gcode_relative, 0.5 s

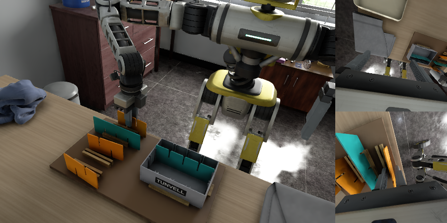R 337 -308 802, 0 0 -100, -99 13 0, 21. L 510 176 1080, 0 0 -100, 0 -100 0, 110. Base. Camera 858 -4 1311, -75 -26 -61, -39 92 9

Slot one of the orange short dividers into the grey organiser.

T1 G91 G1 X0.0 Y0.0 Z0.0 A0.0 B0.0 C0.0 S0.0
